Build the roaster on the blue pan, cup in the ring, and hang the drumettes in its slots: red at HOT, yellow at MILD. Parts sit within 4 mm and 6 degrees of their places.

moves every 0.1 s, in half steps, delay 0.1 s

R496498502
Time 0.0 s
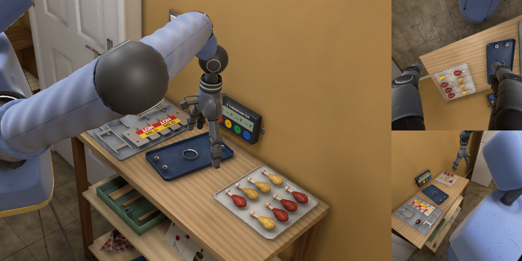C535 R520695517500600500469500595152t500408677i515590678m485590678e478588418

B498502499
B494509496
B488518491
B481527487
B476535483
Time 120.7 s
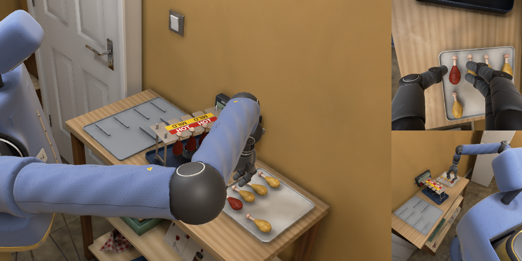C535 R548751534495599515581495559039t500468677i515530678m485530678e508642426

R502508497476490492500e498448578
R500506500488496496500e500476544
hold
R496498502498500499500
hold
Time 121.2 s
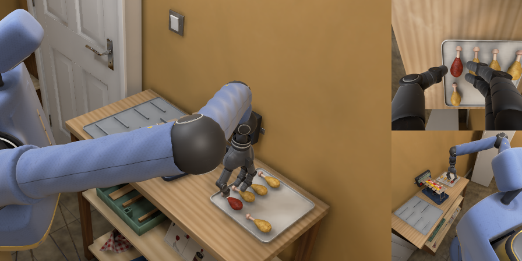C535 R549753532500600500577500564039t500468677i515530678m485530678e508634436

hold
hold
hold
hold
R493506507500496500500
R487516515500492500500
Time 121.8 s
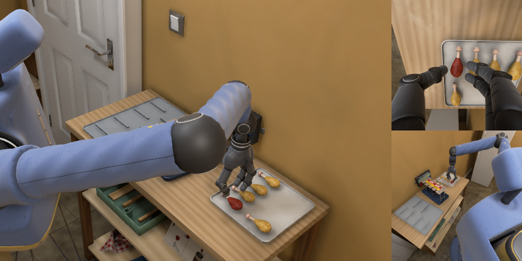C535 R548753533500600500577500564039t500468677i515530678m485530678e508634436

R482530519500490500500
R483538517500492500500
R490540510500494500500
R498536503
R505522496
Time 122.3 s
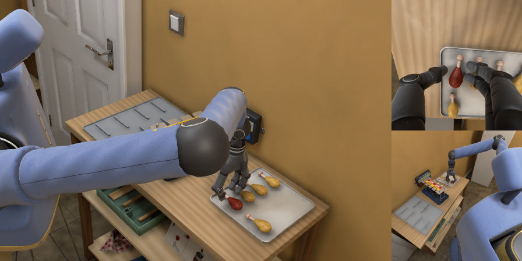C535 R545762536500600500572500569039t500468677i515530678m485530678e511640439

R509510491
R513502489e500502497
R513502489t500499500i500502500m500502500
R510502493
R504504495
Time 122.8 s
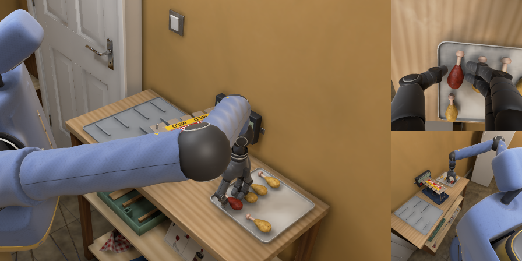C535 R549765533500600500572500569040t500468677i515531678m485530678e511641438

hold
Rm500502501
R499498502
Rt500502499i500498499m500500501
Rt500505499i500496499m500496499
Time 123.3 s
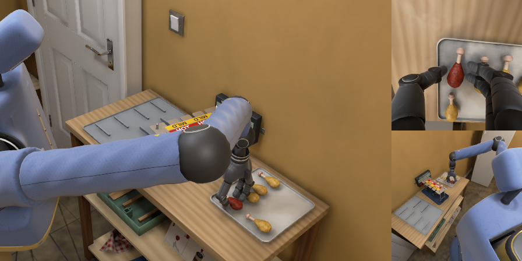C535 R549766533500600500572500569042t500468677i515531678m485532678e511641437

Rt500509498i500493498m500493498
Rt500510498i500492499m500492498
Rt500506499m500495499
Rt500504499m500495499
Rt500505499i500497500m500492499
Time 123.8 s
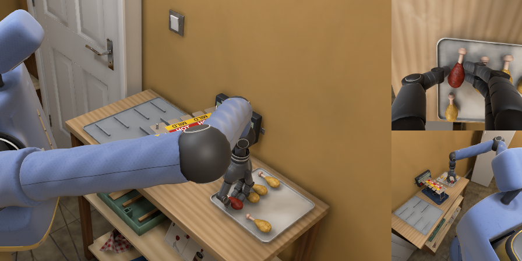C535 R549766533500600500572500569028t500475675i515523677m485528677e511641437

Ri500497500
Rt500506499
Rt500507498i500497499m500492498
Rt500508498i500497499m500491498
R499494502i500496499
R499486502m500490498
R498472503502502501500
R496458502506502505500
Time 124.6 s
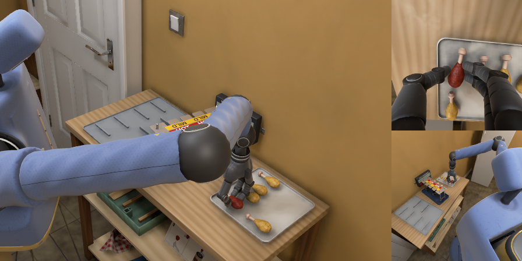C535 R549763533500600501573500569026t500475676i515521677m485527678e510640437

R498448503517506507500
R501446506528510513500t500509497m500490497e488516425
R499450512537512517500
R499460522545514520500
R498468530550514523500
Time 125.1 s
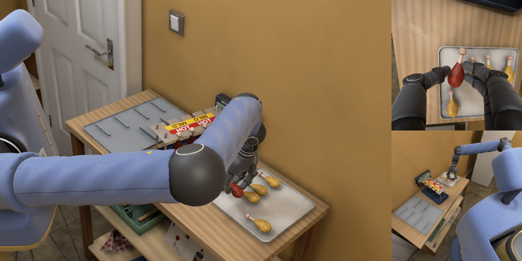C535 R549751536489596528579491561026t500475676i515521677m485526678e507647417

R498470540552512523500
R497472552554510524500e494610419
R496476561554508524500e497620436
R496480571553506526500e503628455
R496486581553502526500e508636481
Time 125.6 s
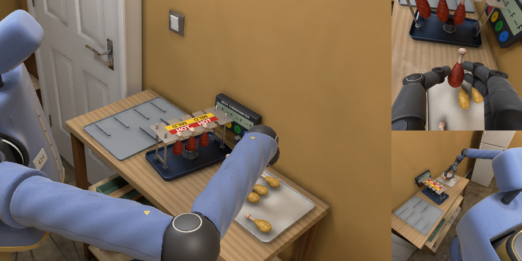C535 R548744551475569568586484548026t500475676i515521677m485526678e507674399

R492490590553496529500e515644506
R488494599551492532500e520646534
R482498600545488533500
R478502595539486531500
R477502577531488525500
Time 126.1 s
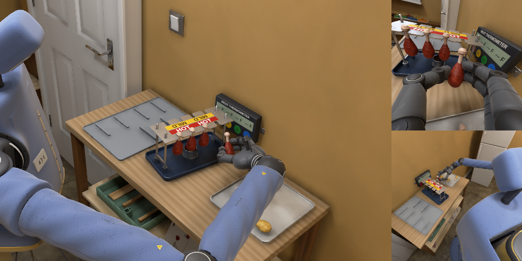C535 R545742576455528585586489549026t500475676i515521677m485526678e512707410

R481502553520492520500
R486500529512496511500
hold
R496498505
R498498503
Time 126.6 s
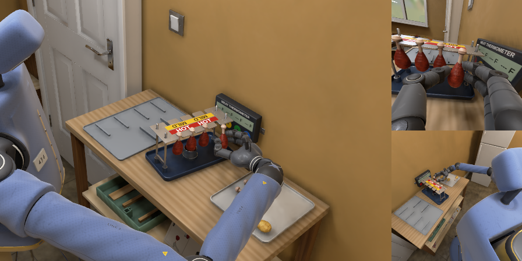C535 R542742584450515585585491552026t500475676i515521677m485526678e513718416

hold
hold
hold
R495498506
R492500514
R486500522500498500500
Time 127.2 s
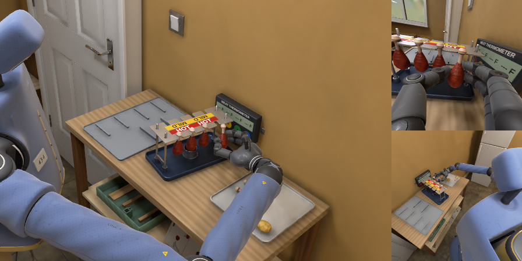C535 R541742585450515585585491551026t500475676i515521677m485526678e513718417

R483500527502498501500e506504519
R483498527
R484498526
R485500521
R486500519
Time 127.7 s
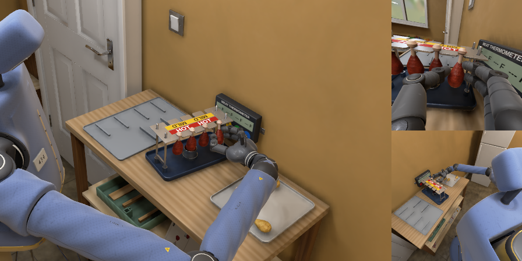C535 R538743591449514585585491552026t500475676i515521677m485526678e514720421

R489500515
R493498510
hold
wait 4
R497500500
R497502500t500506499i500498500m500492498
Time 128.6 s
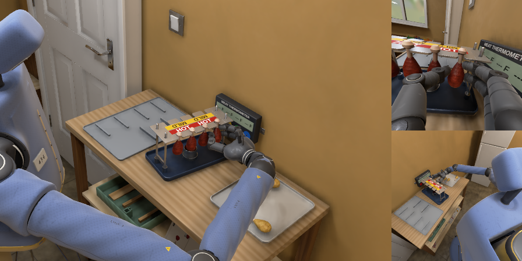C535 R536743593449514585585491552026t500475676i515521677m485526678e514720422

Rt500502499i500499500m500497499
R499500502t500499500i500501500m500501500
Rt500498500i500502500m500502500
R499498502t500497500i500504500m500503500
R502496497m500503500
